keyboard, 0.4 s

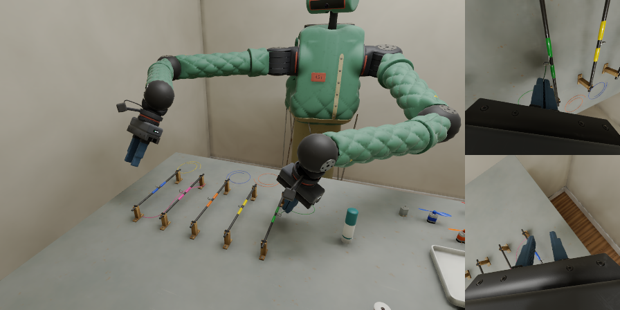R -305 354 697, -40 82 -41, -71 0 70, 30. L 144 460 597, -20 94 28, -62 -34 71, 1. Camera 1304, -1 44 90, 100 2 0

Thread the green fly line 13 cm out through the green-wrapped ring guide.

L> a4 r4 s6 z3
